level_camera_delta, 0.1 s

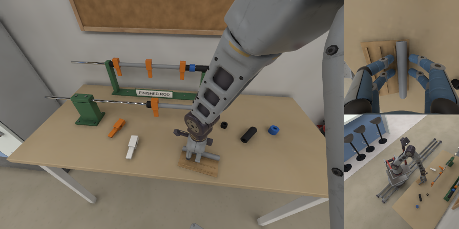R 98 538 331, 5 98 18, 31 -18 93, 31, tips 19 -23 146, 18 24 146, -18 23 147, -18 -23 146. Base. Head 30 44. Camera 562, 0 69 72, 100 0 0

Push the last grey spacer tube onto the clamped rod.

R501502500500500500501t500500500i500499500m500499500r500500500 B500500500
